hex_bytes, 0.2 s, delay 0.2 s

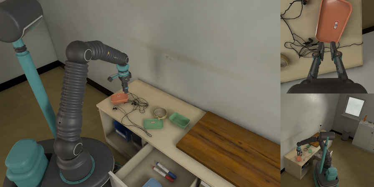R -135 797 1076, 0 100 1, -48 -1 88, 16. Camera 1282, -3 61 79, 100 4 0

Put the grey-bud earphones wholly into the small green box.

8CE6108DA802800738D54
